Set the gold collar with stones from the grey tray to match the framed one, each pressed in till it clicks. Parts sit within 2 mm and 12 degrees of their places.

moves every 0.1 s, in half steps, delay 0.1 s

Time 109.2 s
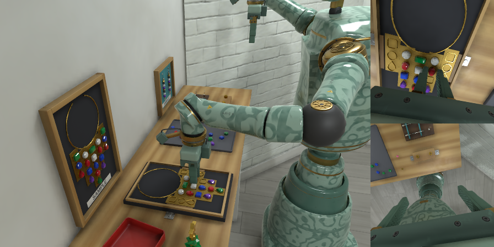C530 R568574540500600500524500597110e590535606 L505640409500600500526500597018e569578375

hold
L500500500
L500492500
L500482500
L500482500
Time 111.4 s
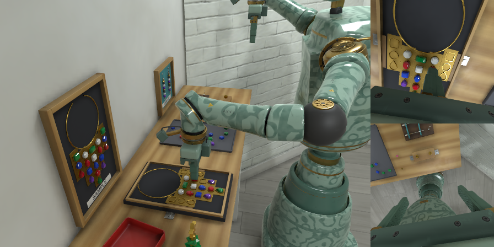C530 R568574540500600500524500597110e590535606 L505638408500600500526500597000e569578375

L508472516502504499500
L518470536500510500522
L532480570500520500500
L541486597500528500500
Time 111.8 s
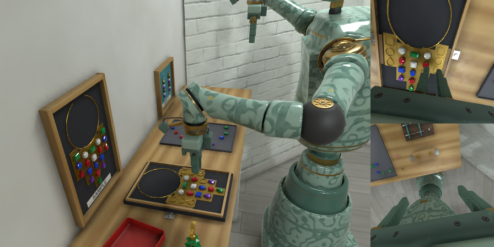C530 R568574540500600500524500597110e590535606 L508633417500600500533500594022e568577376

L545492609500532500500
L550496613502532499500
L550500613502532499500
L548500609502532499500
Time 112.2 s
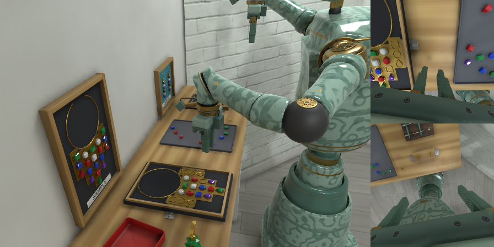C530 R568574540500600500524500597110e590535606 L519632441500600500555500583022e561579382

L545506604502530499500
L541512595502526499500
L534518576500522500500
L528522558500518500500
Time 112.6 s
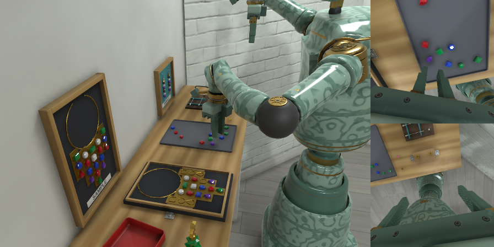C530 R567574540500600500524500597110e590535606 L528635463500600499572501569022e551583393

L520524539502512499500
L512522523502506499500
L505512511
L502504503501502502500
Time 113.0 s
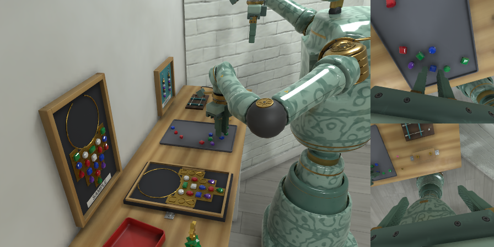C530 R567574540500600500524500597110e590535606 L531639468500600500575500566022e548586397

hold
hold
hold
hold
L502512499500502500500
